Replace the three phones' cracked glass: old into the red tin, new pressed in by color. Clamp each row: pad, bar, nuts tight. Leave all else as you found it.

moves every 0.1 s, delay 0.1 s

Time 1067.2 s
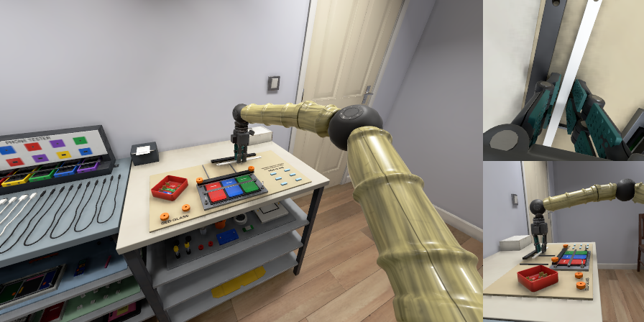C530 R498613455497600498540500408021e569540358

hold
hold
hold
R500499500500500500496
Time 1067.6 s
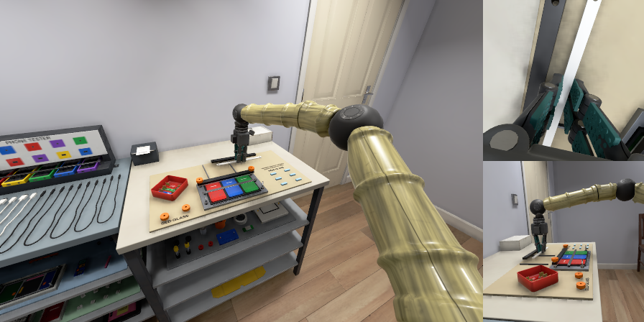C530 R498613454497600498540500408014e569539358

hold
hold
R499500500
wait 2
R500492500
R500484497
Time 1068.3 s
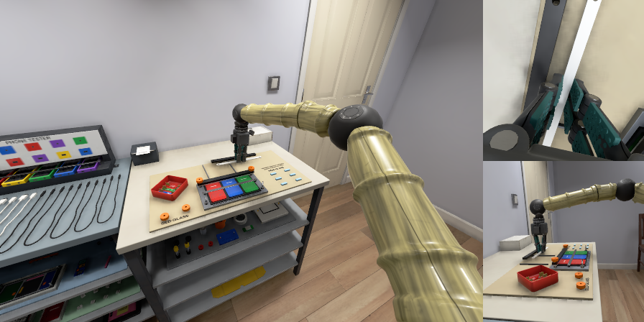C530 R498613454497600498540500408014e569540358

R499474485e511485492
R499469471
R498474455
R497485442500500499500e532469478
